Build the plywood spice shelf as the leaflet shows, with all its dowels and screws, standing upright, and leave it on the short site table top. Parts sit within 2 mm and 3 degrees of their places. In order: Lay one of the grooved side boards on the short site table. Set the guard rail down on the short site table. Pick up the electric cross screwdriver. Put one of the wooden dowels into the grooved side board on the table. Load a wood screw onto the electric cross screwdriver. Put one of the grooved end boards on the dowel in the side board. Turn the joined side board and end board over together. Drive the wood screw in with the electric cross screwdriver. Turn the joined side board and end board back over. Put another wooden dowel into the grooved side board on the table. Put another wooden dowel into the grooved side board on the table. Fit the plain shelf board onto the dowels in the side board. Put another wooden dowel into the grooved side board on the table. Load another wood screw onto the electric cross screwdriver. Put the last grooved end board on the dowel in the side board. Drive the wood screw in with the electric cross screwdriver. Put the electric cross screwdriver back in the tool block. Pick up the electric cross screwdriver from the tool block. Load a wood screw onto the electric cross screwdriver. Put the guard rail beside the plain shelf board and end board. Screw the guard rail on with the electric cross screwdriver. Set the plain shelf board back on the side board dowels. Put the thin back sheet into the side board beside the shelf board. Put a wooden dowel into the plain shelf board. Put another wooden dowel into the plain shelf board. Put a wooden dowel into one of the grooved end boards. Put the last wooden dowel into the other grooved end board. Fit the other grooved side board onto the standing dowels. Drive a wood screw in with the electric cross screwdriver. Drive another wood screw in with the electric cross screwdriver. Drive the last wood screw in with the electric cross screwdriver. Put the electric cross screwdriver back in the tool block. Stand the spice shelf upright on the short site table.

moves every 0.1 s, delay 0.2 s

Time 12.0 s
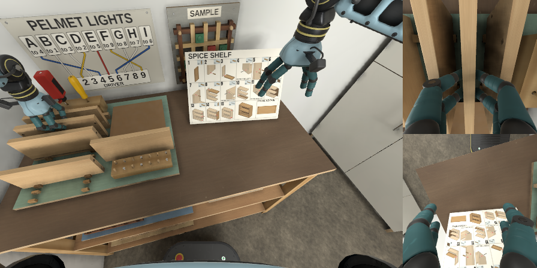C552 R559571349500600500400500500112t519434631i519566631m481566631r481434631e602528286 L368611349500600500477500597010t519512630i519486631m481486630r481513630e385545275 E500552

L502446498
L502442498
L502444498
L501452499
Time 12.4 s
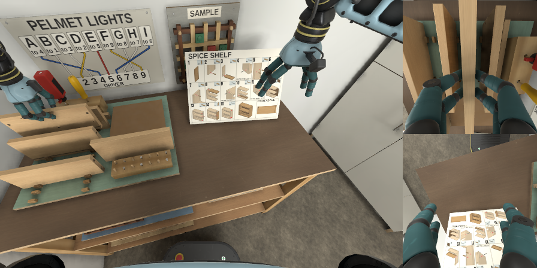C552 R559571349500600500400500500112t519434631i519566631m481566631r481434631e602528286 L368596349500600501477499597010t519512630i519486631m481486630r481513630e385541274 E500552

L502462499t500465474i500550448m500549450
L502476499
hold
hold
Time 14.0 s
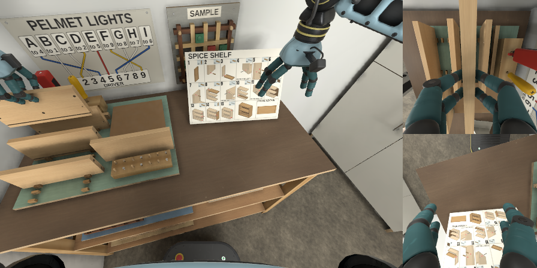C552 R559571349500600500400500500112t519434631i519566631m481566631r481434631e602528286 L368580349500600500477500597010t519512630i519486631m481486630r481513630e388535275 E500552

B506453504
B505454504
B504463503
B503479502
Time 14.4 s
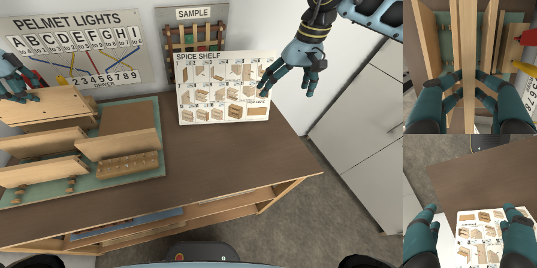C552 R560571349500600500400500500112t519434631i519566631m481566631r481434631e600528285 L369579350499600500477500597010t519512630i519486631m481486630r481513630e385535275 E500552

hold
hold
Lt500465475
hold
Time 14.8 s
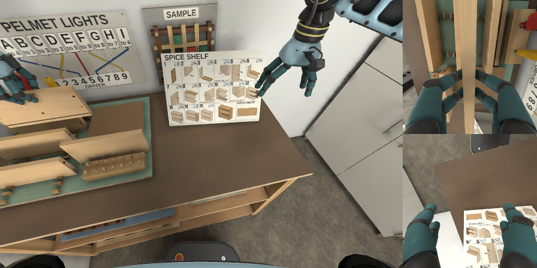C552 R558571349500600500400500500112t519434631i519566631m481566631r481434631e601528286 L368580349499600500477500597010t519512630i519486631m481486630r481513630e386535275 E500552

hold
hold
hold
hold
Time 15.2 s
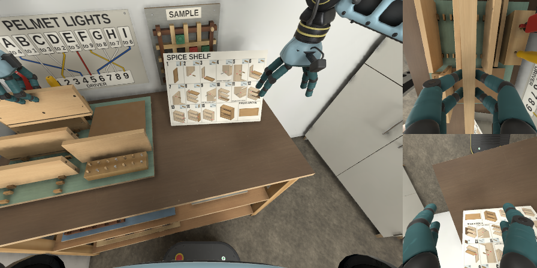C552 R559571349500600500400500500112t519434631i519566631m481566631r481434631e602528286 L369580350499600500477500597010t519512630i519486631m481486630r481513630e387535275 E500552

L508493496501506501500
L518487495503512501500
L531478492505521502500
L539472490506528503500
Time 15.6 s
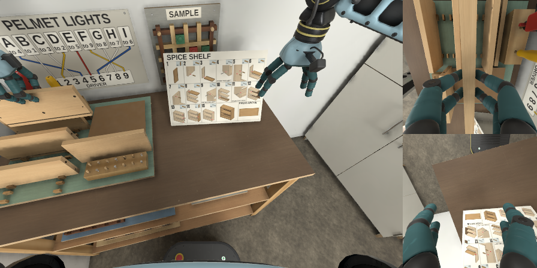C552 R559571349500600500400500500112t519434631i519566631m481566631r481434631e602528286 L370579349499600501480499598010t519512630i519486631m481486630r481513630e388535275 E500552

L544469488506532503500
L545468488506534503500
L546469489506534503500
L546470489506534503500
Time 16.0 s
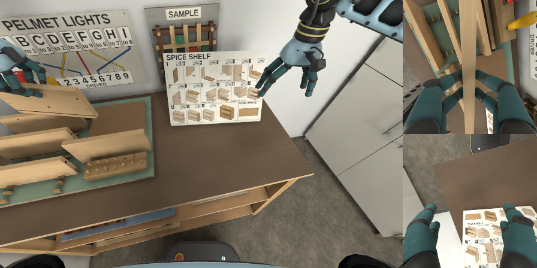C552 R559571349500600500400500500112t519434631i519566631m481566631r481434631e602528286 L380572347497600507508493599010t519512630i519486631m481486630r481513630e383534268 E500552

L546471489506534503500
L546473488506534503500
L546477489507534504500
L546481489507534505500e501494498
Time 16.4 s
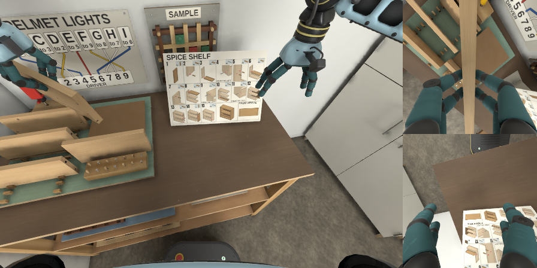C552 R559571349500600500400500500112t519434631i519566631m481566631r481434631e602528286 L398561344498598517551487585010t519512630i519486631m481486630r481513630e382533264 E500552

L547486489507534506500t500466476i500550447m500549449r500453454e502492499
L547489489506534507500
L547494489506534508500
L546497490507533509500
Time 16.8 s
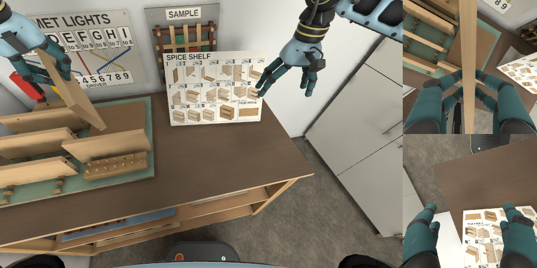C552 R559571349500600500400500500112t519434631i519566631m481566631r481434631e602528286 L411556341499597525578485561010t519512630i519486631m481486630r481513630e382531263 E500552

L546502490507533509500
L546505490508533509500
L546508489508533510500
L546511489508532511500
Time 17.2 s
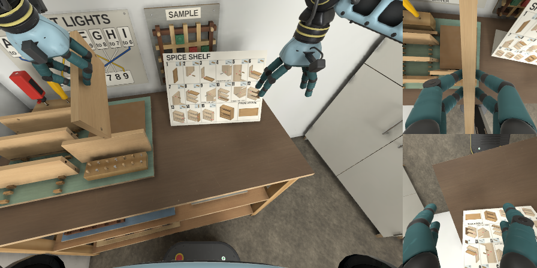C552 R559571349500600500400500500112t519434631i519566631m481566631r481434631e602528286 L429555338500594533598493520010t519512630i519486631m481486630r481513630e382529264 E500552

L546514489508532512500e508494510
L546517490508532512500e510493512
L546521490508532513500e511493514
L546524490508531513500
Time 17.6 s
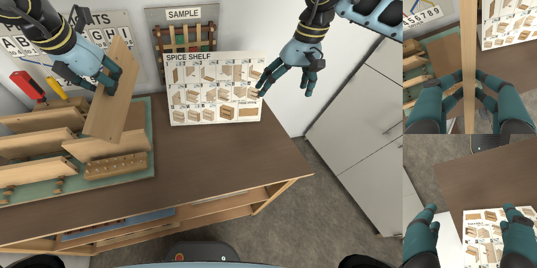C552 R559571349500600500400500500112t519434631i519566631m481566631r481434631e602528286 L445559335501591542598507482010t519512630i519486631m481486630r481513630e384528267 E500552

L546529490508531514500
L546532490508530515500
L546537489508530516500
L546540489508530516500
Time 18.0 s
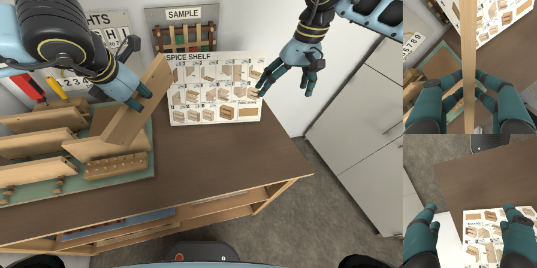C552 R559571349500600500400500500112t519434631i519566631m481566631r481434631e601528286 L460569332503587549582526449010t519512630i519486631m481486630r481513630e388526272 E500552

L546544489509530517500e536498533
L546547489509529517500e542499535
L545550489509529518500e548502536
L545551488509528518500e553506535
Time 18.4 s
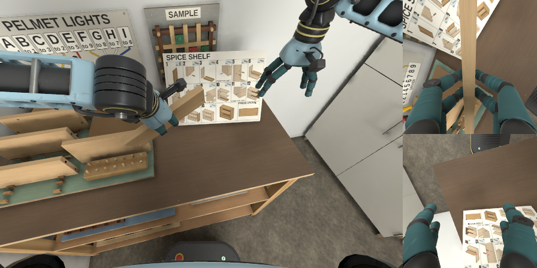C552 R559571349500600500400500500112t519434631i519566631m481566631r481434631e601528286 L474581330504583555557544431010t519512630i519486631m481486630r481513630e398525283 E500552

L545551489509529518500
L545551489509528517500
L540550490509526516500
L533548491508522513500
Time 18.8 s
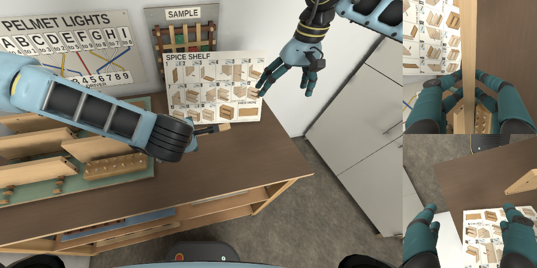C552 R559571349500600500400500500112t519434631i519566631m481566631r481434631e601528286 L491601327506577563516562423010t519512630i519486631m481486630r481513630e416526295 E500552

L521539493505514508500
L510528495
L503515497501502501500
Lt500466477i500549446
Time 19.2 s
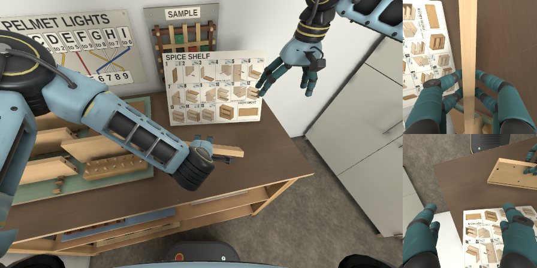C552 R558571349500600500400500500112t519434631i519566631m481566631r481434631e601528286 L502616325510574567489568427010t519512630i519486631m481486630r481513630e433533302 E500552

L499501499
hold
hold
hold
hold
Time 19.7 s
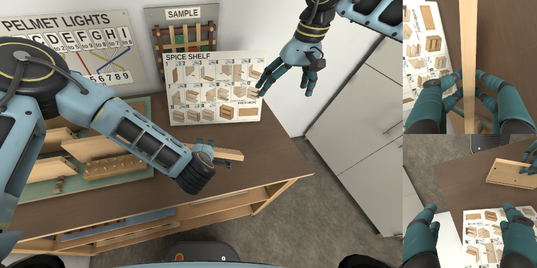C552 R558571349500600500400500500112t519434631i519566631m481566631r481434631e601528286 L502619325510573567488568428010t519512630i519486630m481486630r481513630e436536303 E500552

L498498499
L497498499
hold
L498499499
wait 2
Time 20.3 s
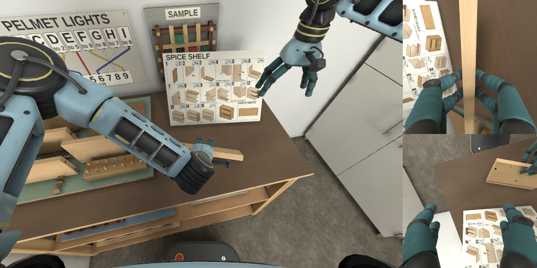C552 R558571349500600500400500500112t519434631i519566631m481566631r481434631e601528286 L502619325510573567488568428010t519512630i519486630m481486630r481513630e435536303 E500552

L500501499501500500500
L500504499502501499500
L500507499
L500508499t500473485i500544463m500543465r500459469
L500505499501500500500t500490496i500518492m500518492r500484493
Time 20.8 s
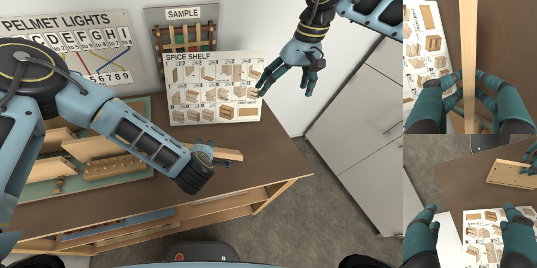C552 R558571349500600500400500500112t519434631i519566631m481566631r481434631e601528286 L502619325510573567487568428010t519512630i519486630m481486630r481513630e436536303 E500552

Lt500501500i500499500m500499500r500501500
Lt500503500i500497500m500497500r500503500
Li500497500m500497500
Lr500501499
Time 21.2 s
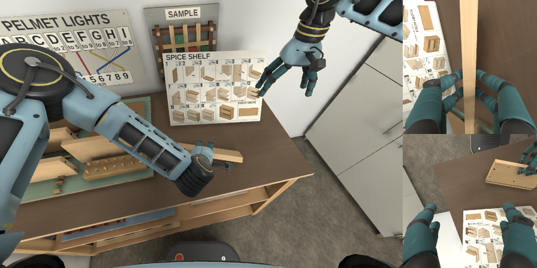C552 R558571349500600500400500500112t519434631i519566631m481566631r481434631e601528286 L502622325511572568487569429013t519514630i519485631m481485631r481514630e436538303 E500552

hold
hold
L499499499t500503500i500497500m500497500r500503500
L498495495t500505500i500496500m500496500r500504501
L498492490t500508500i500494500m500494500r500507501
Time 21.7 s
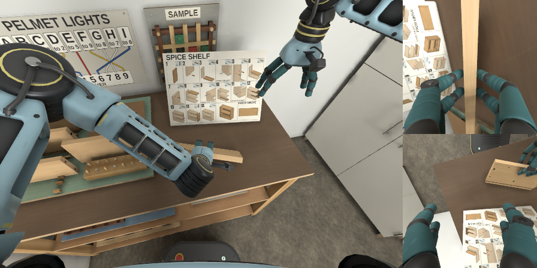C552 R558571349500600500400500500112t519434631i519566631m481566631r481434631e601528286 L502622325511572569487569429018t519517630i519482631m481483631r481517630e437538304 E500552

L497492487t500507500m500495500r500507500
L497496486t500508500i500495500m500494500r500508500
L497503487t500506500i500496500
L498509488r500503500
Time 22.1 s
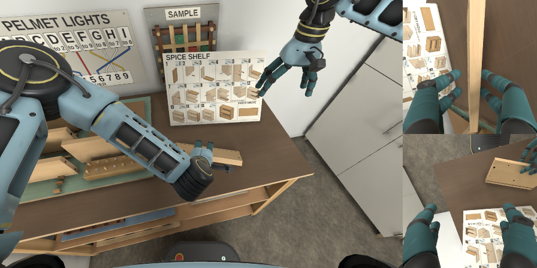C552 R558571349500600500400500500112t519434631i519566631m481566631r481434631e601528286 L502620322511572569487569429033t519526631i519477631m481477631r481526631e436537303 E500552

L498514488i500502500m500502500r500499500
L497518488t500491499i500514497m500514497r500486497
L497520488t500480495i500528490m500527490r500471491
L498521489t500472490i500537480m500537480r500459481
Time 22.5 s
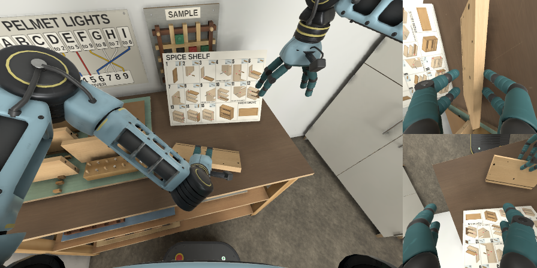C552 R558571349500600500400500500112t519434631i519566631m481566631r481434631e601528286 L501623318511572569487569429040t519531631i519475631m481475631r481531631e438539304 E500552

L498520491t500483494i500523489m500522489r500473489
L498520492t500513504i500477507m500478507r500517506
L498517493t500516506r500519507
L498512494i500475508m500478507
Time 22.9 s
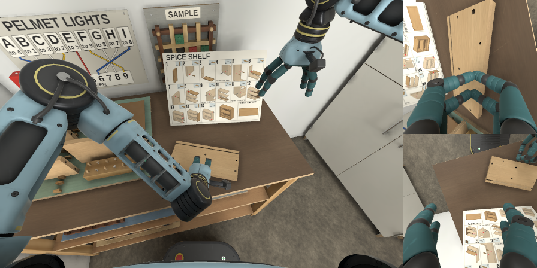C552 R558571349500600500400500500112t519434631i519566631m481566631r481434631e601528286 L501630315511572569487570429000t519511625i519500621m481497623r481507625e441544305 E500552

L499507494r500510502
L499503494
L498501493
L497500492
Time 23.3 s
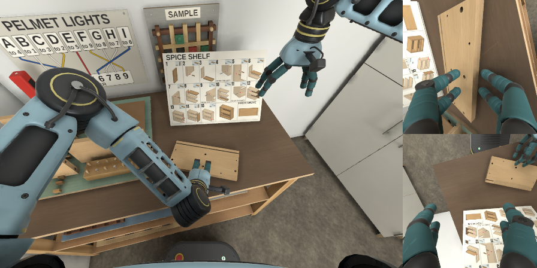C552 R558571349500600500400500500112t519434631i519566631m481566631r481434631e601528286 L500635313511572569487569429035t519526631i519475631m481475631r481525631e443548305 E500552

L497499490
L498499490
L498499491
L498500493
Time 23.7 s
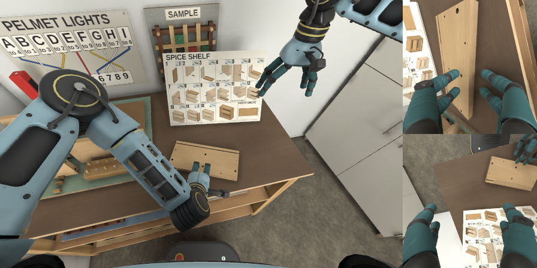C552 R558571349500600500400500500112t519434631i519566631m481566631r481434631e601528286 L500635311511572569487569429037t519527631i519474631m481474631r481526631e443548305 E500552

hold
hold
hold
R508503494t500506500i500494500m500494500r500506500 L499492495
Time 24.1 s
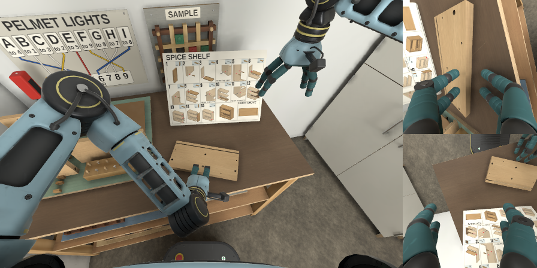C552 R558571349500600500400500500112t519434631i519566631m481566631r481434631e601528286 L499635309511572569487569429037t519527631i519474631m481474631r481526631e444549305 E500552

R519507489500500499500t500512500i500488500m500488500r500512500 L496483492500499500500
R534513482500500498500t500512500 L485476494496492499500
R545516477500499497500t500511500i500489500m500489500r500511500 L471474499491484499500
R551519475500499496500t500511500i500489500m500489500r500511500 L458478508487477498500
R553520474500499496500t500511500i500489500m500489500r500511500 L450483513484473498500
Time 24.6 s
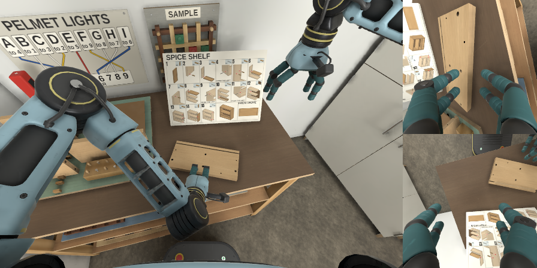C552 R564573346501600500400501499096t519445631i519556632m481556632r481444632e606529283 L498631307509573568489569428037t519527631i519474631m481474631r481526631e442546305 E500552

R553521473500499496500t500511500i500489500m500489500r500511500 L447488515483471497500
R553520473499500496500t500511500i500489500m500489500r500511500 L446490513482470496500
R553520471499500496500t500511500i500489500m500489500r500511500 L446491508482470495500
R552519470499500496500t500512500i500489500m500489500r500511500 L445492503482470494500
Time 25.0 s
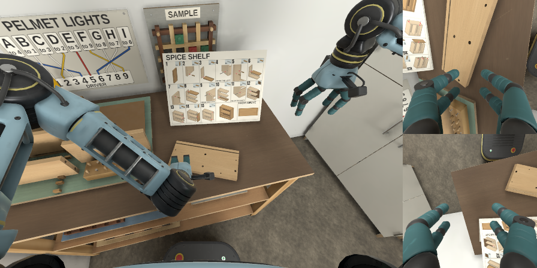C552 R583580338505600501400505498071t519457631i519545632m481545632r481455632e617536271 L482624310494584555513555417037t519527631i519474631m481473631r481526631e423540302 E500552

R551518467500499496500t500511500i500489500m500489500r500511500 L446493498482470492500
R550516464500499495500t500506499i500490499m500490499r500510499 L446495494482470491500
R548514461500499495500t500504499i500494499m500494499r500506499 L448496489483471490500
R546512458499499495500i500498499m500498499r500502499 L449498485483471489500
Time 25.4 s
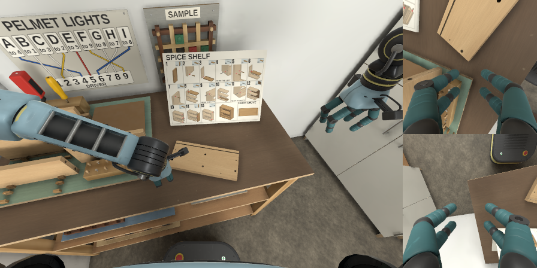C552 R601587328508600501400508498045t519471632i519533632m481533632r481467632e624543257 L464622311485594531546535418037t519527631i519474631m481473631r481526631e402539292 E500552

R544510454499499495500t500507499i500491498m500491498r500509498 L450500479483472489500
R541508451499499495500t500500501i500499500m500499500r500501500e500526451 L452503475482472488500
R538505449t500506499i500489498m500489498r500511498e496530452 L455505469482472487500
R535504447499500496500t500497501i500502501m500502501r500498501e492527451 L458507464483472487500
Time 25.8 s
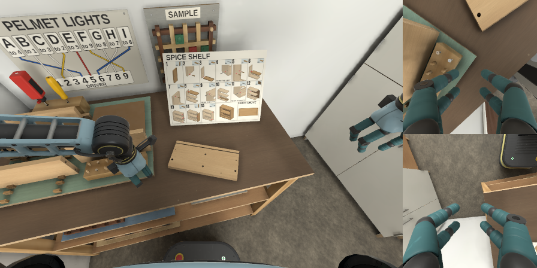C552 R616592317513599501401513496036t519475631i519527631m481527631r481473631e628551241 L449621307490599510571514432037t519527631i519474631m481473631r481526631e384543274 E500552

R534503446499500496500t500498500e489516449 L462509459483472486500
R534502445499500495500e486503446 L465511454483473486500
R533501444499499495500e483492446 L470513449482473485500
R532501445499499495500e480485446 L475513445482474485500e504520425
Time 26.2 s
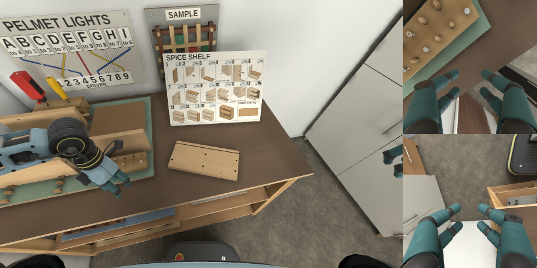C552 R631594298517598502402517496030t519477631i519522630m481522630r481478630e626561223 L433623295509599488592487462037t519527631i519474631m481473631r481526631e374551250 E500552

R528500453499499495500e480484455 L482514441482474484500
R522499464e483488466 L488514437482475483500
R513499478 L495514434482475483500
R506500490 L500513434483476483500
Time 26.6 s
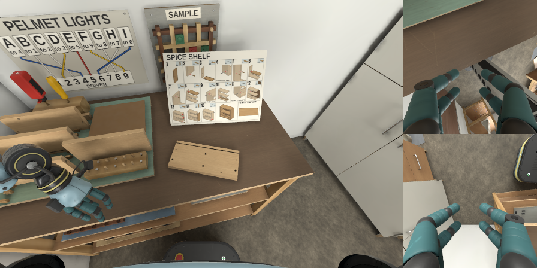C552 R642595280522598502403522494033t519475631i519525631m481525631r481475631e620557205 L424627277533591475593465496037t519527631i519474631m481473631r481526631e374558224 E500552

L503511443486480485500
L503509456489485488500e517487468
L501505474493491493500e509490485
L500503488e503494495
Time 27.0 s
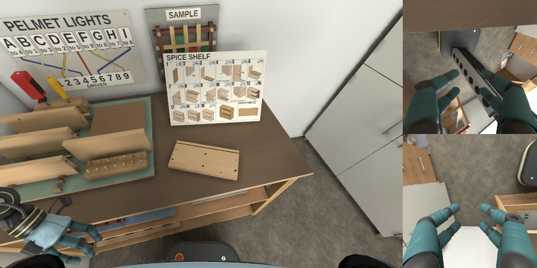C552 R646595274524597501403524494034t519475631i519525631m481525631r481475631e617556201 L424631255558576472581449529037t519527631i519474631m481473631r481526631e383558202 E500552

Le500497500
hold
hold
hold
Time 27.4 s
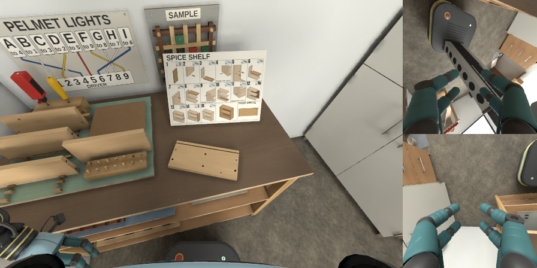C552 R646595274524597501403524494034t519475631i519525631m481525631r481475631e617556201 L425633249565571473575446539037t519527631i519474631m481473631r481526631e385556198 E500552

hold
hold
L500501500
hold
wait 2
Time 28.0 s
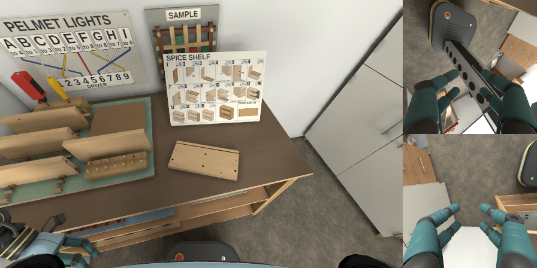C552 R646595274524597501403524494034t519475631i519525631m481525631r481475631e617556201 L425633248565571473575446539037t519527631i519474631m481473631r481526631e385555198 E500552

hold
B500500503
B500501510
B500501518
L499500501 B500502526
B500502533
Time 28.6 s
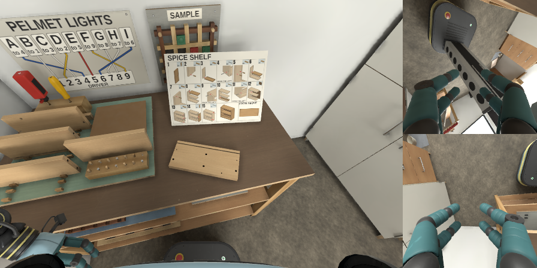C552 R646595274524597501403524494034t519475631i519525631m481525631r481475631e617556201 L425633248565571473575446539037t519527631i519474631m481473631r481526631e385555198 E500552

B500503540
B500503546
B500504553
B501504559
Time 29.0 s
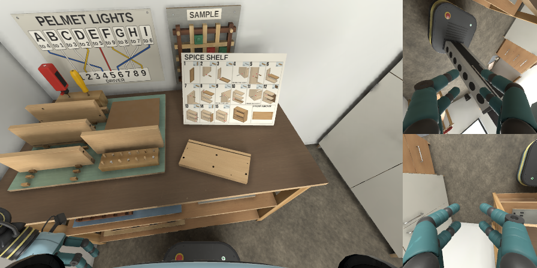C552 R646595274524597501403524494034t519475631i519525631m481525631r481475631e617556201 L425633249565571473575446539037t519527631i519474631m481473631r481526631e385556198 E500552

B501505564
B500505568
B500506573
B500506577
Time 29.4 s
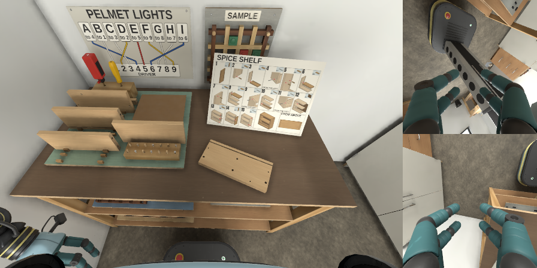C552 R646595274524597501403524494034t519475631i519525631m481525631r481475631e617556201 L425633249565571473575446539037t519527631i519474631m481473631r481526631e385556198 E500552

B500506581
B500506583
B500506585
B500506585
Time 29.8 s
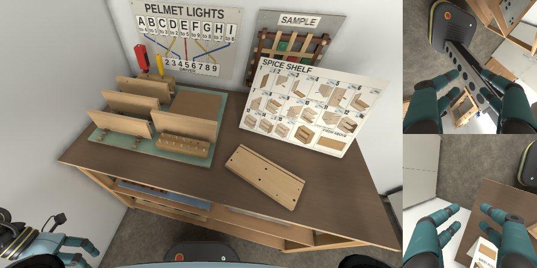C552 R646595274524597501403524494034t519475631i519525631m481525631r481475631e617556201 L425633249565571473575446539037t519527631i519474631m481473631r481526631e385556198 E500552

B500506586
B500506586
B500506586
B500506584
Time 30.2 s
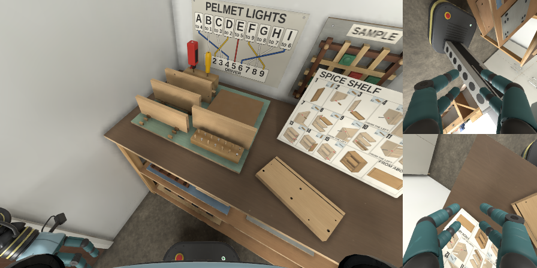C552 R646595274524597501403524494034t519475631i519525631m481525631r481475631e617556201 L425633249565571473575446539037t519527631i519474631m481473631r481526631e385556198 E500552

B500506581
B500506578
B500506575
B500505572
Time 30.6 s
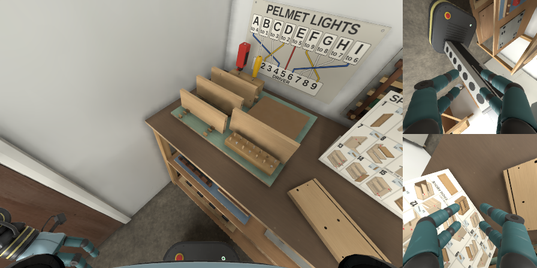C552 R646595274524597501403524494034t519475631i519525631m481525631r481475631e617556201 L425633249565571473575446539037t519527631i519474631m481473631r481526631e385556198 E500552

B500505567
B500505561
B500504555
B500503549
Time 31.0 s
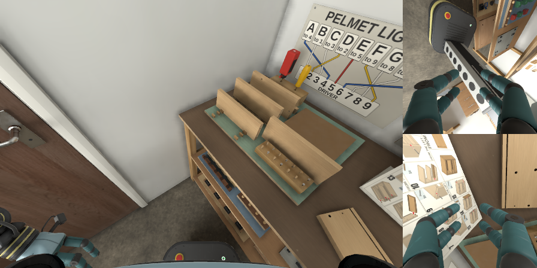C552 R646595274524597501403524494034t519475631i519525631m481525631r481475631e617556201 L425633249565571473575446539037t519527631i519474631m481473631r481526631e385556198 E500552

B500503543
B500503536
B500502529
B500501522
